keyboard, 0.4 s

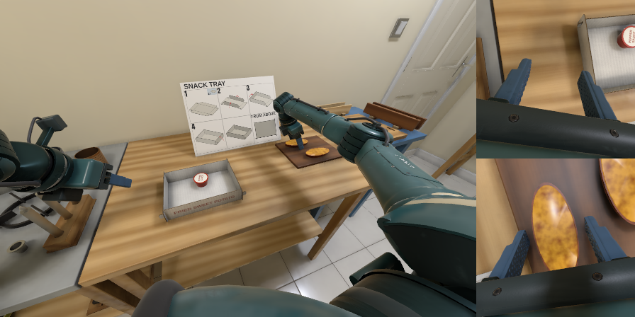R 263 387 610, 46 88 10, 23 0 -97, 70. L -298 275 257, 0 82 57, 100 0 -1, 60. Base. Camera 419, 0 62 79, 100 0 0

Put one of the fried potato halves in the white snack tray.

R> x24
